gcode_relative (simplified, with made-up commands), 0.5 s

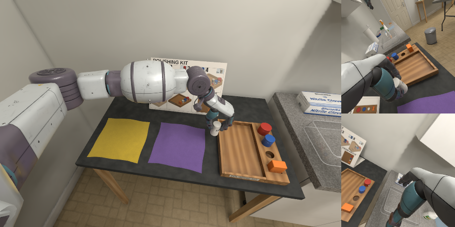R 552 -510 392, 0 0 -100, 100 0 0, 119, tips 21 -14 152, 30 130 154, 6 130 155. L 602 -77 144, -1 0 -100, -19 98 0, 27, tips 22 -34 153, 30 -80 154, 6 -81 154. Base. Head 14 47. Camera 135 19 685, 66 16 -73, 24 -97 0

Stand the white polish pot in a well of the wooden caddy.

T2 G91 G1 X-18.2 Y-119.1 Z3.7 A0.1 B0.0 C-1.4 S11.8
